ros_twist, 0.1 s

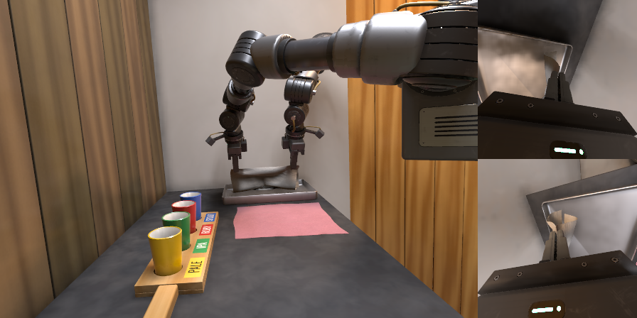R 520 -163 106, 26 -35 -90, -53 73 -44, 2. L 697 -39 105, 26 -35 -90, 52 -73 44, 2. Base. Camera 70 805 266, 58 -80 -12, -81 -58 -7

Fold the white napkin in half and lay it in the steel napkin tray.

right_twist: {linear: {x: -0.065, y: 0.092, z: -0.108}, angular: {x: 0.00, y: 0.00, z: 0.00}}
right_gripper: {position: 0.002}
left_twist: {linear: {x: -0.066, y: 0.093, z: -0.105}, angular: {x: 0.00, y: 0.00, z: 0.00}}
left_gripper: {position: 0.002}
cmd_vel: {linear: {x: 0.000, y: 0.000}, angular: {z: 0.00}}
